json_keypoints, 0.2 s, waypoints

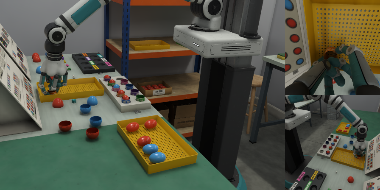R 762 30 29, 8 -9 -99, -67 74 -12, 20, tips 0 29 98, 24 -7 147, 5 -12 114, -6 -11 115, -24 -7 148. Camera 815 1249 527, -32 -86 -39, -94 33 5
{"arm": {"points": [751.8, 40.5, 148.1, 775.3, 15.5, 31.4, 748.6, 45.0, 26.6], "thumb": [0.0, 29.0, 98.0], "index": [24.2, -7.4, 147.5], "middle": [5.3, -11.8, 114.4], "ring": [-5.8, -10.8, 115.4], "little": [-24.3, -7.3, 147.6]}}

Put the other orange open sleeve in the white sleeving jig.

{"arm": {"points": [751.8, 40.5, 148.0, 776.0, 14.7, 31.4, 747.8, 45.9, 26.4], "thumb": [0.0, 28.0, 100.2], "index": [12.2, -4.4, 143.5], "middle": [-7.7, -12.9, 101.6], "ring": [7.5, -13.1, 103.0], "little": [-13.3, -4.3, 143.6]}}
